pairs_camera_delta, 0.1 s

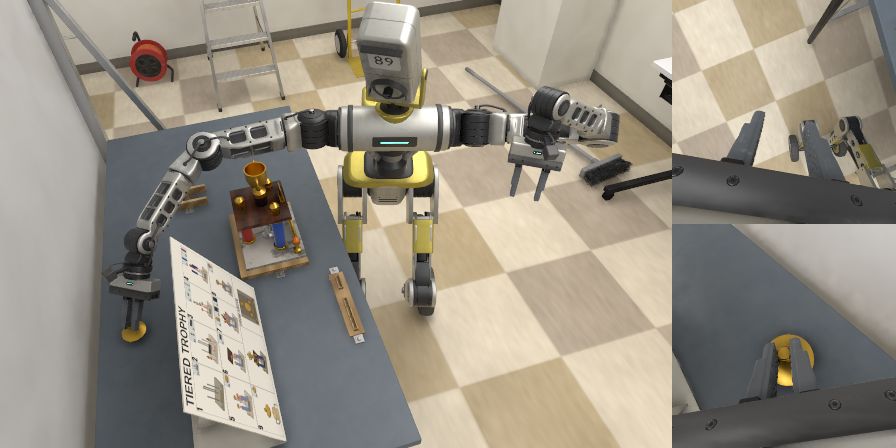R -509 250 1254, -14 99 5, -97 -15 19, 14. L 433 -72 1158, -6 86 51, -94 -22 25, 42. Base. Camera 1106, -4 -68 -73

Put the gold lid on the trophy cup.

R: position x=+0 y=-9 z=-8 rotation rx=+0.0 ry=+0.0 rz=+0.0 grip=-14 | base forward=+0 left=+0 turn_left=+0.0
